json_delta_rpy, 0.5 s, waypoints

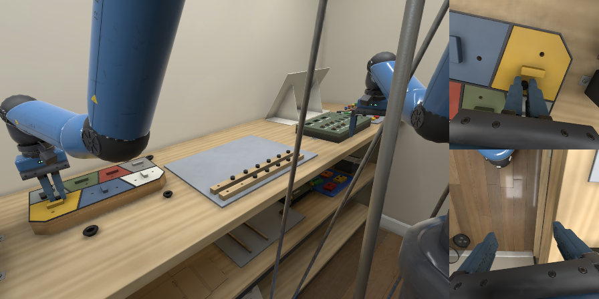R 455 -354 89, 0 0 -100, 74 67 0, 94. L 384 602 57, 0 0 -100, -50 87 0, 12. Base. Camera -189 230 364, 92 -13 -38, -16 -98 -6

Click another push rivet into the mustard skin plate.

{"right": {"position": {"x": 1.0, "y": 1.4, "z": -0.2}, "rotation": {"roll": -0.1, "pitch": 0.1, "yaw": 0.0}}, "left": {"position": {"x": 0.2, "y": 0.4, "z": -2.0}, "rotation": {"roll": -0.2, "pitch": 0.1, "yaw": 0.0}, "grip": 0.00}}
